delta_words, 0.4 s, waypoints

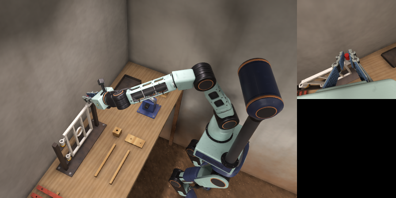R -268 1074 854, -65 57 50, 61 0 80, 18. Camera 1387, 3 79 62, 100 -3 0

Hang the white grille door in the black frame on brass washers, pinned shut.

R down 26 close 10
